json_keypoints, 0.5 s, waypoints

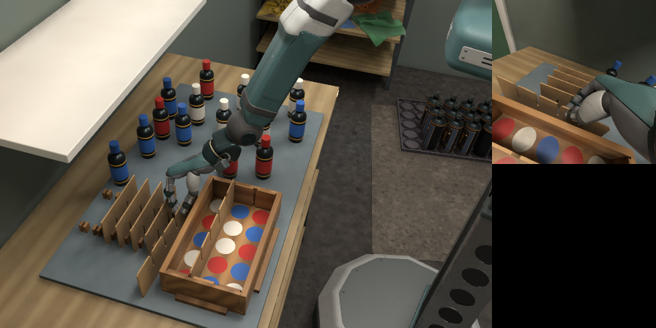R 520 480 889, -12 42 -90, 98 21 -4, 0, tips 15 40 124, 21 54 125, 4 55 125. Base. Camera 47 1008 1690, 37 -63 -69, -84 -54 4
{"arm": {"points": [535.0, 429.2, 997.0, 510.3, 477.8, 889.6, 529.9, 482.0, 888.9], "thumb": [15.2, 40.3, 124.3], "index": [20.7, 54.2, 125.2], "middle": [4.3, 54.7, 125.1]}, "base": [0.0, 0.0, 0.000]}

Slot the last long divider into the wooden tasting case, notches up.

{"arm": {"points": [530.5, 426.2, 1065.5, 506.0, 474.8, 958.1, 525.6, 478.9, 957.3], "thumb": [15.4, 47.3, 122.1], "index": [20.3, 49.0, 123.3], "middle": [4.3, 52.0, 124.0]}}
